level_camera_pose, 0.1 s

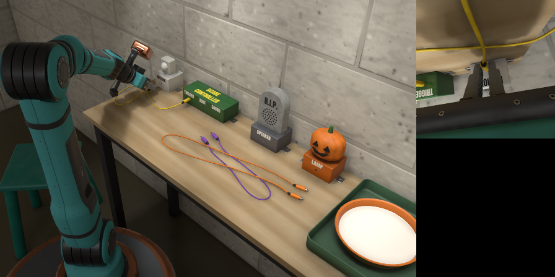R -217 835 1399, 52 68 51, -71 1 71, 11. Camera 871, 0 61 79, 100 0 0
R446709600552568551429501571011

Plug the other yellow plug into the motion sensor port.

R446709600552568552429501571000
